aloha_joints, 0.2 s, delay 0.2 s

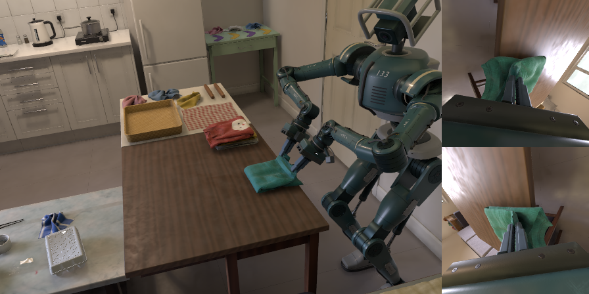R joints 74 36 -99 123 29 -74 5, 454 -71 841, 63 15 -77, -78 1 -63, 4. L joints 74 34 -99 122 28 -74 4, 458 58 842, 63 -16 -76, 77 -1 64, 4. Torso joints 349. Base. Camera 984 1237 1656, -18 -86 -48, -97 25 -9
[1.290, 0.601, -1.722, 2.123, 0.495, -1.299, 0.071, 0.04, 1.299, 0.635, -1.731, 2.146, 0.505, -1.300, 0.092, 0.04, 0.349, 0.000, 0.000, 0.000]

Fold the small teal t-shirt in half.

[1.236, 0.596, -1.764, 2.128, 0.332, -1.309, 0.123, 0.06, 1.242, 0.623, -1.776, 2.152, 0.338, -1.322, 0.148, 0.05, 0.349, 0.000, 0.000, 0.000]
